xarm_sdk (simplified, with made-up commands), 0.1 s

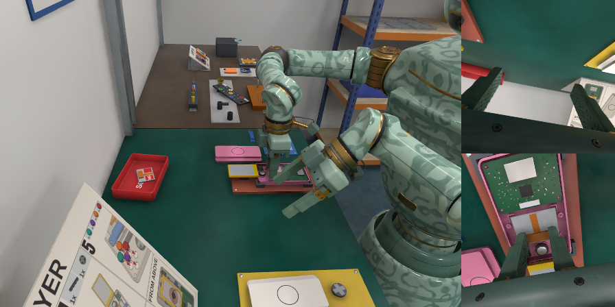R 504 -166 834, 0 1 -100, 31 95 1, 28. L 574 -1 904, 67 -22 -71, 32 95 0, 92. Base. Camera 890 416 1338, -34 -76 -56, -92 39 4
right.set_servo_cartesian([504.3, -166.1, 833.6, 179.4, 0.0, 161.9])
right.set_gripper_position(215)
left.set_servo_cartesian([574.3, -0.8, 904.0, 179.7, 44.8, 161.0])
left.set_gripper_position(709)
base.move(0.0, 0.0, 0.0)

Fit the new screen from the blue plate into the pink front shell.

right.set_servo_cartesian([504.9, -166.1, 833.0, 179.4, 0.0, 161.9])
right.set_gripper_position(292)
left.set_servo_cartesian([574.3, -0.9, 903.9, 179.7, 44.8, 161.0])
